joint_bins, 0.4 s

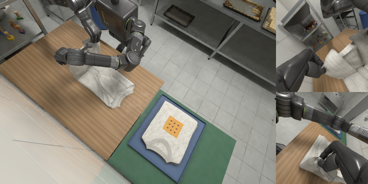R joints 120 11 -71 97 113 -77 2, 341 107 254, 0 -9 -100, -3 100 -9, 4, tips 14 32 124, 17 51 125, 4 51 125, -13 48 122, -28 49 109. L joints 106 33 -65 66 122 -86 -47, 565 115 252, 1 -22 -98, -3 98 -22, 2, tips 13 -35 125, 17 -52 126, 2 -50 127, -12 -47 122, -28 -49 110. Torso joints 185. Base. Camera 744 679 945, -39 -18 -91, -63 77 11

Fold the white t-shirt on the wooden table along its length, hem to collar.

131 121 128 120 127 127 130 0 128 128 128 128 128 128 128 128 128 128 128 128 128 128 128 128 131 131 126 129 124 124 0 128 128 128 128 128 128 128 128 128 128 128 128 128 128 128 128 128 128 128
